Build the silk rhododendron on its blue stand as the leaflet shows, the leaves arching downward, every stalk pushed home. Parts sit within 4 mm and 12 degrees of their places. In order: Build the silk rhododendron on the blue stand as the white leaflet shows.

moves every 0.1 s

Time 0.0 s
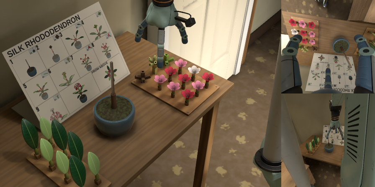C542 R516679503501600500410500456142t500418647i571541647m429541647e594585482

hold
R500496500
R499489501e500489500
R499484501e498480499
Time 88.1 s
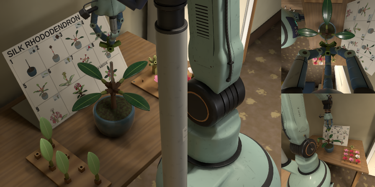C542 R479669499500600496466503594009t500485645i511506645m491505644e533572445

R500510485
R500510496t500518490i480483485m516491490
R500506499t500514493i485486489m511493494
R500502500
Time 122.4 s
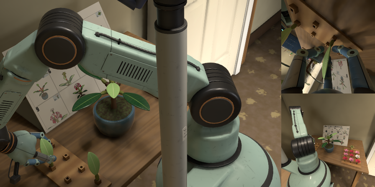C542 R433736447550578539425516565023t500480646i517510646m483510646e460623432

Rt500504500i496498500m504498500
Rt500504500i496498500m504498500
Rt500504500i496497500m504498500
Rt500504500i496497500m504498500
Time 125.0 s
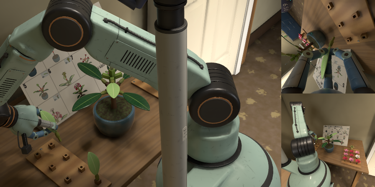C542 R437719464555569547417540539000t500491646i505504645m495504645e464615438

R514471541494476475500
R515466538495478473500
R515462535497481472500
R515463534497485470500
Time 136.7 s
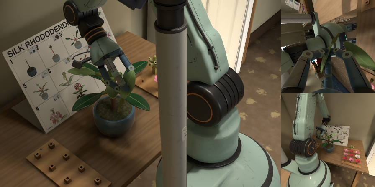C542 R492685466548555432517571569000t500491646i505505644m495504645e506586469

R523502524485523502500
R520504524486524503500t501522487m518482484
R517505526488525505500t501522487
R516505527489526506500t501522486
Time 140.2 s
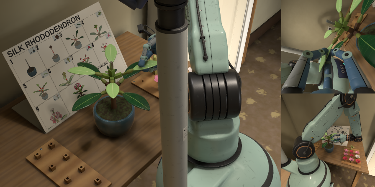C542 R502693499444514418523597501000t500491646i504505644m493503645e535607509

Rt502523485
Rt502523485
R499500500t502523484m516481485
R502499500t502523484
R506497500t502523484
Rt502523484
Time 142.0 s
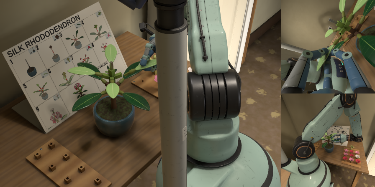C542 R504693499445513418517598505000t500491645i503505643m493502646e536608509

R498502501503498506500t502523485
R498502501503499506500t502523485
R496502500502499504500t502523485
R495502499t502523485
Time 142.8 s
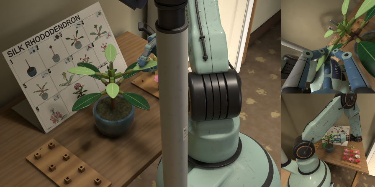C542 R502694500446512417508599509000t500490645i502505643m492502646e534609510

Rt502524484
Rt502524484
Rt502524484
Rt502524484
Rt502524484
Rt502524484m518485485
R499501499t502524484
R502499500t502524484
R505497501t502524484
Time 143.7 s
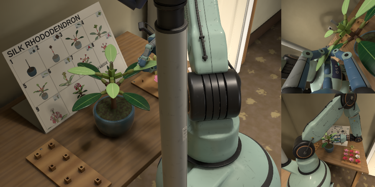C542 R503693500446512417508599509000t500490645i502505643m492502646e535609510

Rt502523484
R502499500t502523484m519485485
R501500500t502524484
Rt502523484
Rt502523485
Rt502523485
Rt502523484
Rt502523484
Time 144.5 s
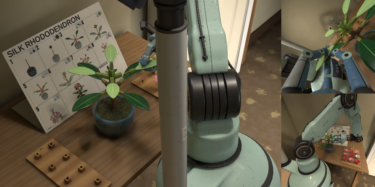C542 R504693500446512417509599509000t500491645i502505643m492502646e535609510

R500500500500499501500t502523484m519486485
R499500500501499503500t502523485
R498501500503499505500t502523485
R498501499504499505500t502523485
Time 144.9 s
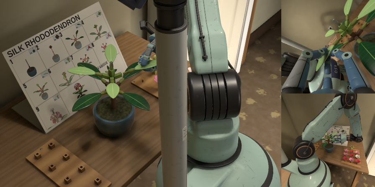C542 R503693500446512417503599512000t500491645i502505643m492502646e535609510

R497501499503499505500t502523485
R496502499502499503500t502523485
R495503500t502523484
Rt502523484
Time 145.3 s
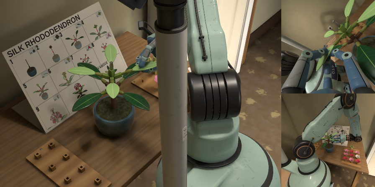C542 R502694499447512416500599515000t500491645i502505643m492502646e534609510

R499500500t502523485
Rt502523485
Rt502523485
Rt502523484
Rt502523484
Rt502523485
Rt502523485m520487485
Rt502523485
Rt502523484
Rt502523484
R498501499t502523485
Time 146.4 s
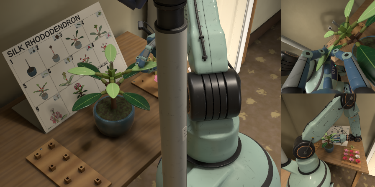C542 R502694499447512416500599515000t500491645i502506643m493503646e534609510

R495503499500500501500t502523485
R492505499500500503500t502523485
R492506500500500504500t502523485
R494504500t502523485
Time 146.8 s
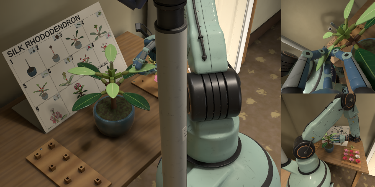C542 R499696499446510416496599515000t500491645i502506643m493503646e532612512

R498502500t502523485
R500501500t501512493i491492493m511493493
R500500500t500501500i499500500m501500500
Rt500498500i502501500m498501500
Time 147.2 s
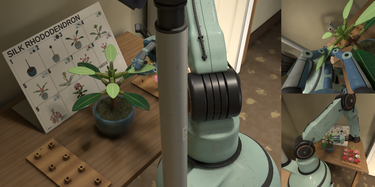C542 R499696499446510416496599515000t500490645i502506643m492503646e532612512

Rt500496500i503502500m497502500
Rt500490500i511504501m491506500
R500500500500500501500t500482500i517506502m487509500
Rt500488500i516505502
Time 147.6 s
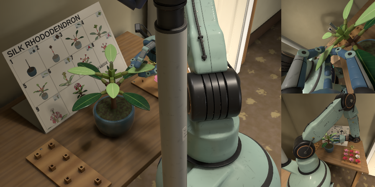C542 R499696499446510416495599515021t500478646i512510644m484508646e532612512

Ri511503502m493505500
hold
Rt500500501
hold
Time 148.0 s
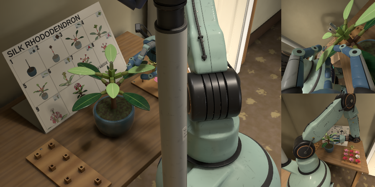C542 R499696499446510416495599515037t500473646i522513646m477513646e532612512

hold
hold
hold
hold
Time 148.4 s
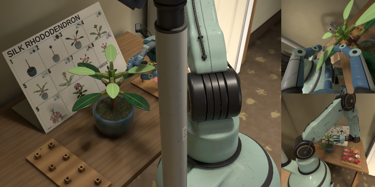C542 R499696499446510416495599515037t500473647i522513646m477513646e532612512

hold
hold
hold
hold
hold
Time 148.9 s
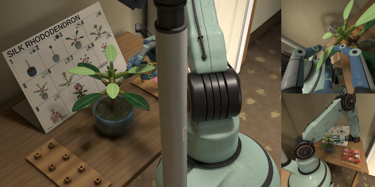C542 R499696499446510416495599515037t500473647i522513646m477513646e532612512

hold
hold
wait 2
R502500504
R506499509
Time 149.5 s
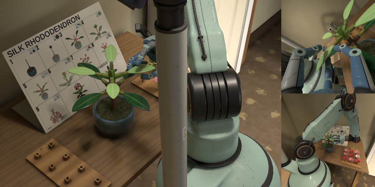C542 R499696499446510416495599515037t500473647i522513646m477513646e532612512

R511495516
R515491522
R515491521
R512494518502500499500t500495499i506503500m495503500
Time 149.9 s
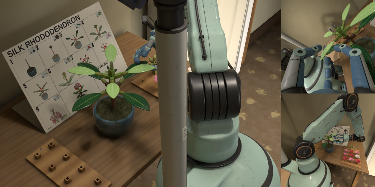C542 R504693507446510416495599515037t500473647i522513646m477513646e536613514

R509500521509498495500t500484499i515509500m486508500
R508505526517497491500t500485500m487508500
R506510528524496488500
R504513529528495486500t500497500
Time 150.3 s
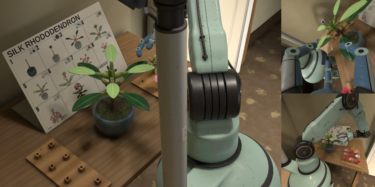C542 R508696519452535419505593537068t500457647i536521646m464521647e537609511

R503515531529495485500
R503518532529496486500
R504522533529496486500
R505525533528495486500
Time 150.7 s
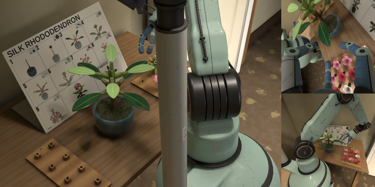C542 R510705533469574440518566572070t500457646i537522646m463521646e533602504

R506527534527495486500
R506527536526495486500
R506525538526496486500
R505522539526496488500
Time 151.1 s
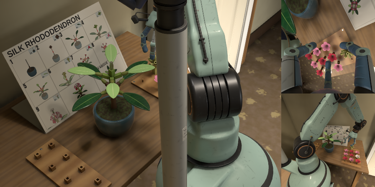C542 R514717550490595472522530593070t500457646i537522646m463521646e528600502

R502520535523496491500
R500519529519497493500
R499516517512498496500
R499512506
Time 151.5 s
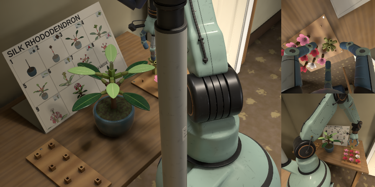C542 R514725563500600498519502598070t500457646i537522646m463521646e525602502

R500507500502500500500
hold
hold
hold
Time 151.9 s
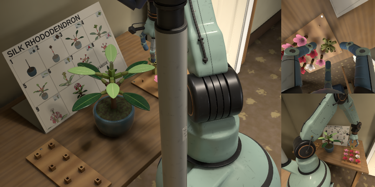C542 R514727563500600500519500598070t500457646i537522646m463521646e525602503

hold
R500511500
R500523500
R500529500
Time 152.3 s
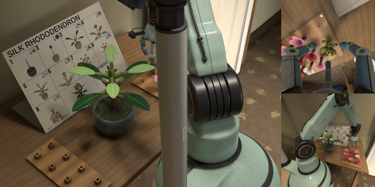C542 R514732563500600500519500598070t500457646i537522646m463521646e524605505

R500527500
R500519500t500506499i492495499m508495499
R500510500t500504500i496498500m504498500
R500505500t500504500i496498500m504498500
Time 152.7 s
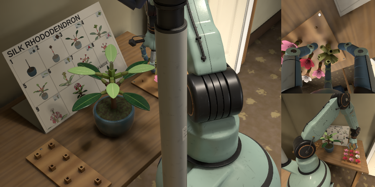C542 R514740563500600500519500598061t500461646i533519646m467519646e523610509

R500505500t500503500i496498500m504498500
R500505500t500511498i487492496m514492496
R500504500t500504501i497498501m504498501
R500504500t500503501i498499501m501499501
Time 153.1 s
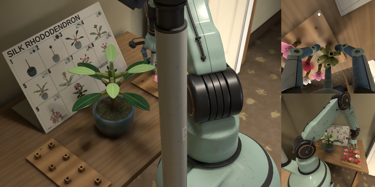C542 R514742563500600500519500598045t500468646i526515645m475515646e523611510

R500504500t500501501i499499501m501499501
R500505500t500511497i486492495m513492495
R500505500t500505500i497498500m504498500
R500506500t500503501i499499502m501500502
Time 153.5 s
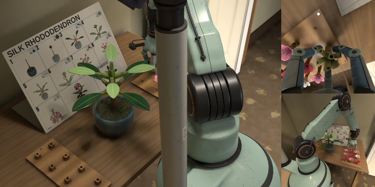C542 R514744563500600500519500598030t500475645i519511644m481511644e523613511

R500507499t500506502i497498503m499500503
R500509500i498499501m502499501
R500509500i496497500m505497500
R500506500t500504500i496498500m505497500
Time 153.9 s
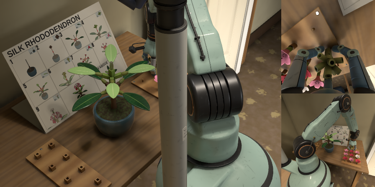C542 R514748563500600500519500598024t500480647i518510647m482510647e522615512

Rt500507497i491495496m508496496
Rt500502500i498499500m502499500
Rt500504500i497498500m503498500
Rt500502499i497499499m503498499
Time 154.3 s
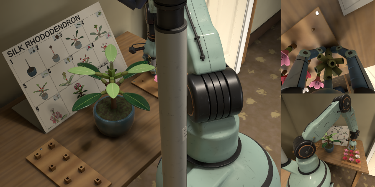C542 R514748563500600500519500598016t500485647i514508646m486508646e522615512

Rt500511494i486492492m514492492
Rt500519488i477487483m523486483
Rt500520488i476486482m525485481
Rt500514493i485491490m517488488
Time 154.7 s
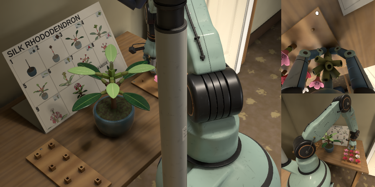C542 R514748563500600500519500598010t500487645i510506644m489508644e522615512

Rt500512494i487493492m515488490
Rm514488490
Rt500513493
hold
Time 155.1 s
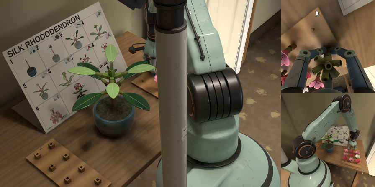C542 R514748563500600500519500598010t500486645i510506644m489508644e522615512

R500493500
R500486500
R500481499500499500500m514487490
R498477497
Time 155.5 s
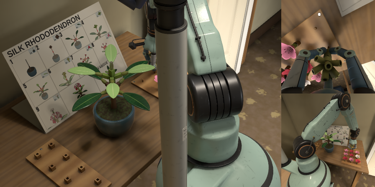C542 R514742563500600500518500598010t500486645i510506644m489508645e523612510

R491467490500499500500
R484456482499498500500i487493493m514487490
R480451473499497500500t500514492i486492491m515486488
R478451466499497500500t500516490i484491489m518484486
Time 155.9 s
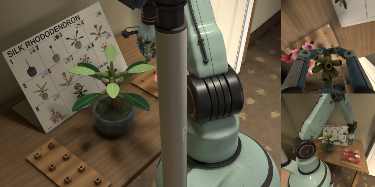C542 R507723554500600500515500599010t500486645i510505644m488508645e522599498

R479453460498497500500t500519489i481490487m520483484
R480456456498496500500t500520488i481489486m521482482
R482459452498494500500i481489487
R484461450498493499500
